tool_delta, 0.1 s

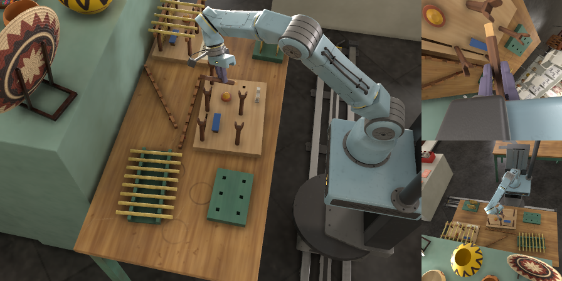R 33 1072 920, 20 85 -48, 55 -50 -66, 15. Base. Camera 1294, 0 85 53, 100 0 0

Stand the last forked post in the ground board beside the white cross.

R546483497495483472485 B500500500
